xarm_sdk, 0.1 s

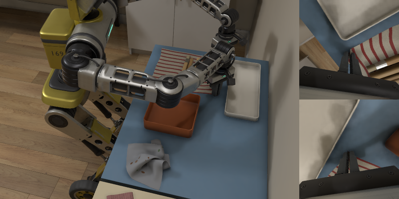R 525 -26 13, 0 1 -100, -80 -61 -1, 6. L 555 191 13, 1 -1 -100, -77 -64 0, 7. Base. Camera 377 -963 939, -9 68 -73, 99 12 -1
right.set_servo_cartesian([524.7, -26.2, 13.2, -179.7, 0.1, -52.7])
right.set_gripper_position(44)
left.set_servo_cartesian([555.2, 190.8, 13.2, -179.9, -0.5, -50.1])
left.set_gripper_position(50)
base.move(0.0, 0.0, 0.0)

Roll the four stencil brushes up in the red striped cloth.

right.set_servo_cartesian([523.6, -25.4, 10.2, -179.8, 0.1, -52.7])
right.set_gripper_position(5)
left.set_servo_cartesian([551.4, 188.6, 10.2, -180.1, 0.2, -50.2])
left.set_gripper_position(13)
